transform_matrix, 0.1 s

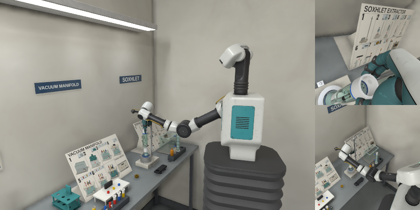R 621 -380 277, 1 3 -100, 36 -93 -2, 32, tips 14 21 124, 23 69 125, 5 67 125, -10 43 56, -22 42 51. Base. Camera 90 1046 766, 28 -94 -19, -96 -29 -1
matrix: 0.933 0.360 0.010 0.621 0.359 -0.933 0.027 -0.380 0.019 -0.021 -1.000 0.277; gripper: 0.032; thumb: 0.014 0.021 0.124; index: 0.023 0.069 0.125; middle: 0.005 0.067 0.125; ring: -0.010 0.043 0.056; little: -0.022 0.042 0.051
base: 0.000 0.000 0.000

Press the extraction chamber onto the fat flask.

matrix: 0.933 0.360 0.006 0.620 0.360 -0.932 0.029 -0.378 0.016 -0.025 -1.000 0.274; gripper: 0.017; thumb: 0.017 0.052 0.114; index: 0.022 0.054 0.121; middle: 0.006 0.054 0.119; ring: -0.010 0.043 0.055; little: -0.021 0.041 0.051
